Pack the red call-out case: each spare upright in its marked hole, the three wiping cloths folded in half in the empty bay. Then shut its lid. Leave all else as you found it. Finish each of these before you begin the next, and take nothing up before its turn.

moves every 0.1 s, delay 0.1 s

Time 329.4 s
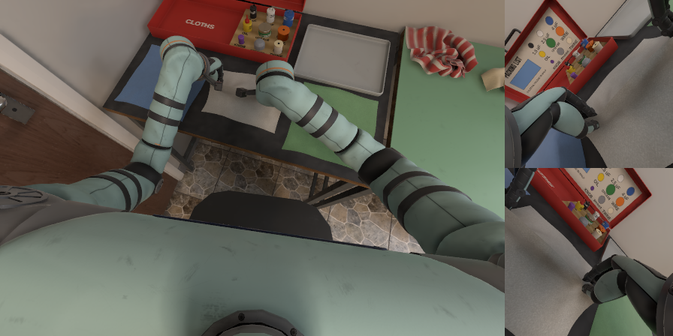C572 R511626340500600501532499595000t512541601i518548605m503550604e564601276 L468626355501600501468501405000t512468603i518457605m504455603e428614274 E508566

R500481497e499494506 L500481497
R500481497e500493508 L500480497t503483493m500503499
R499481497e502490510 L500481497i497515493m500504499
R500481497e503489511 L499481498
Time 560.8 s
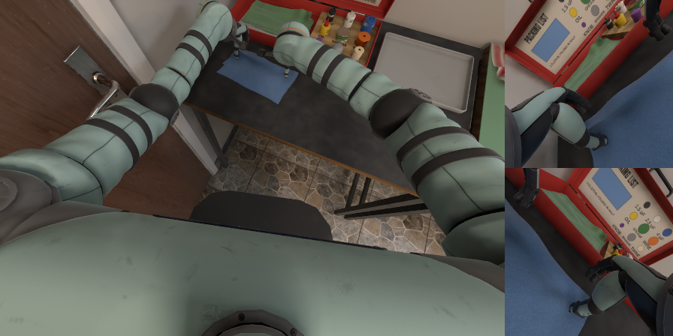C572 R527633376502600505542494591050t513508605i518571605m503570606e561578293 L486633397503600506458507409051t513492605i518429606m503429605e445586306 E508566

L501498500
R501498500
L500497499
L500498499
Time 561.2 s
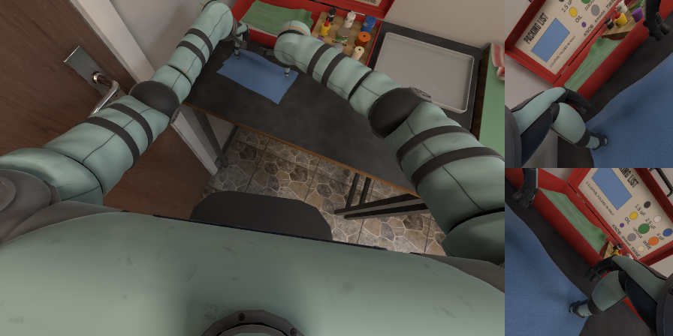C573 R528633377502600505542494591050t513508605i518571605m503570606e561578293 L486633397503600506458507410051t513492605i518429606m503429605e445585306 E508566

hold
hold
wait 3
L499498497
hold
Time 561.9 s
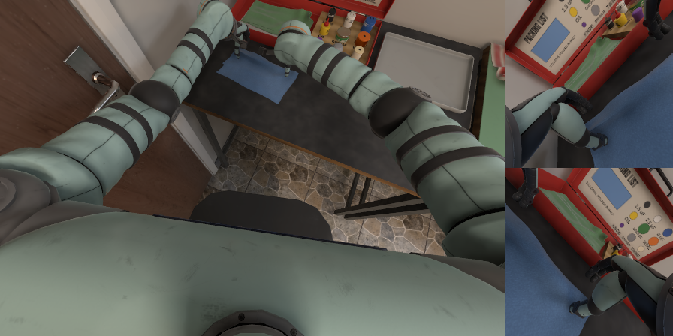C572 R528633377502600505542494591050t513508605i518571605m503570606e561578293 L486633397503600506458507410051t513492605i518429606m503429605e446585306 E508566

hold
hold
R500495498 L500494498
R499491496 L500490498
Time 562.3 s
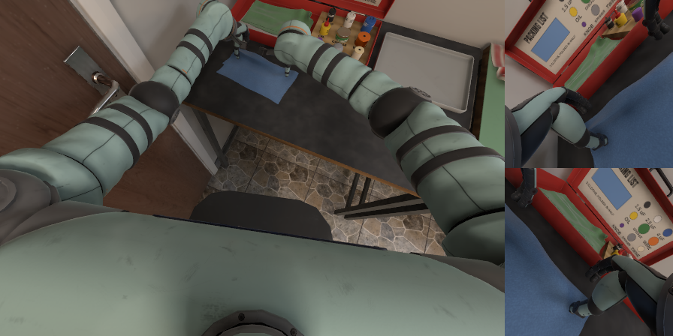C573 R528633377502600505542494591050t513508605i518571605m503570606e561578293 L486633397503600506458507409051t513492605i518429606m503429605e445586306 E508566

R498488495 L500488497
R499487494 L500487497
R499488494 L500488498
R498491496 L500489498
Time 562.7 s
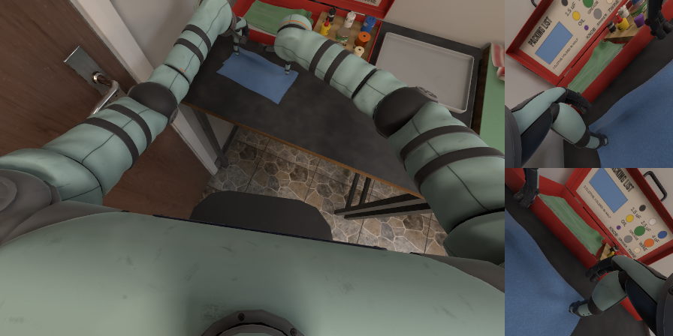C572 R527629376502600505542494591050t513508605i518571605m503570606e563578293 L486628397503600506458507410051t513492605i518429606m503429605e444586306 E508566

R499494498
L500497498499500500500
hold
hold
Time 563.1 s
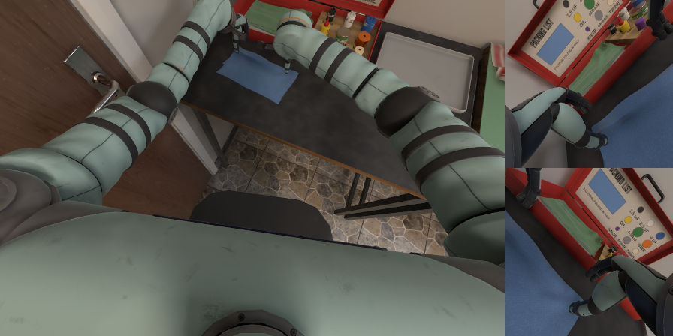C572 R526627375502600505542494591050t513508605i518571605m503570606e564578293 L486627397503600506458506409051t513492605i518429606m503429605e444586306 E508566

R500498498
R500498496 L499498496 B501500500
R499498493 L498498493 B504499500
R498499491 L497498492 B508498500
R498500491 L497499491 B510498500
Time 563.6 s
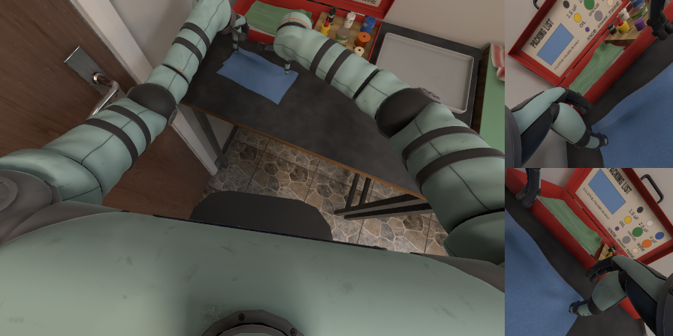C572 R526627374502600505542494591050t513508605i518571605m503570606e565578293 L485626396503600506458506409051t513492605i518429606m503429605e443587306 E508566

R497499490e504501499 L497499489 B512498500
R495498487 L496499486 B513498500
R495498486 L496499486 B513498500
R496498486 L496498487 B513498500
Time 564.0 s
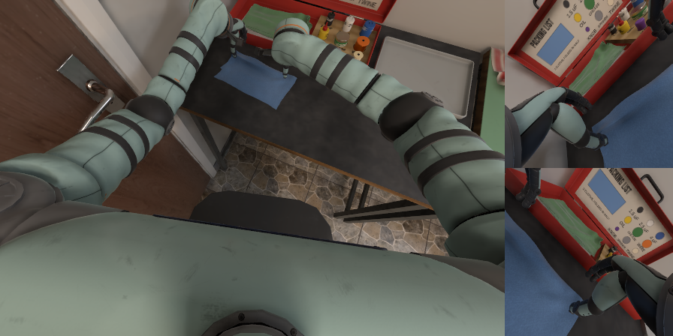C573 R524627369502600505542494591050t513508605i518571605m503570606e566580292 L484627391503600506458506409051t513492605i518429606m503429605e440592302 E508566

R497498488 L497497488 B512498500
R498499491 L497499490 B509498500
R499498493 L498499493 B506498500
R499497495 L499497495
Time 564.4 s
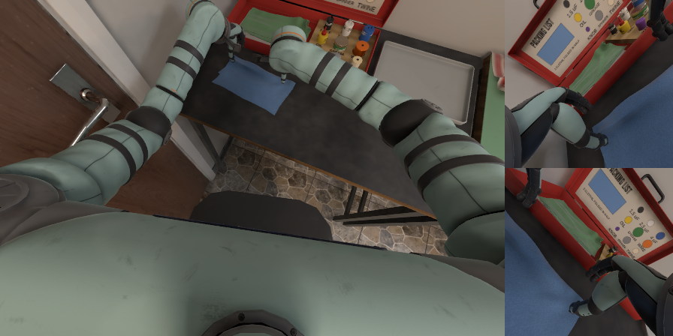C573 R523627365502600505542494591050t513508605i518571605m503570606e568582290 L482627386503600506458506409051t513492605i518429606m503429605e437596298 E508566

L500497497
hold
hold
hold
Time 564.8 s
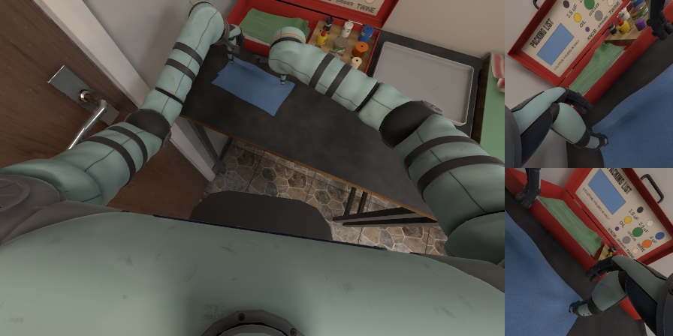C572 R523627364502600505542494591050t513508605i518571605m503570606e568583290 L482626386503600506458506409051t513492605i518429606m503429605e437597298 E508566

R501499499
hold
hold
hold
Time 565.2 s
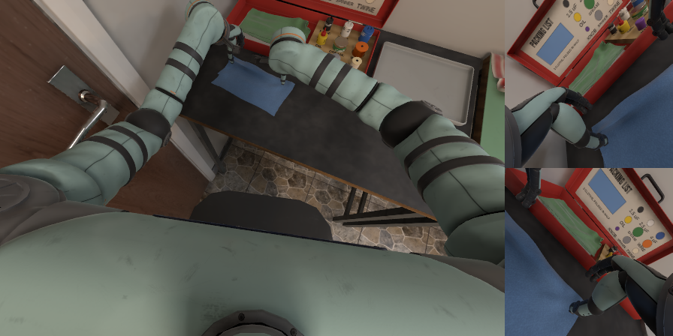C573 R523627364502600505542494591050t513508605i518571605m503570606e568583290 L482627386503600505458506409051t513492605i518429606m503429605e437597298 E508566

hold
Ri500499500m500499500
R499499498500501500500t500501500i500498500 L500499500500501500500
R499500498499502500500t500510499i500493500m500496499 L501500501499502501500
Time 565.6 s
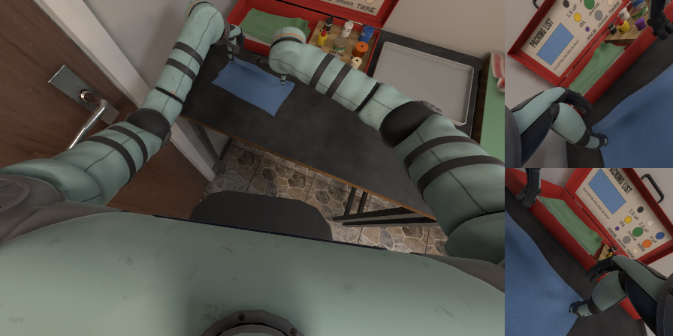C572 R523627364502600505542494591050t513508605i518570605m503570606e568583290 L482627386503600505458506410051t513492605i518429606m503429605e437597298 E508566

R498502497498504501500t500501500i500499500m500499500 L501502501498504501500
R497504496498505501500t500510499i500494500m500496500 L501504502498505501500
R496505497498506501500t500497500i500502500m500501500 L501505503498506501500
R497505497498506501500 L502505502498506501500
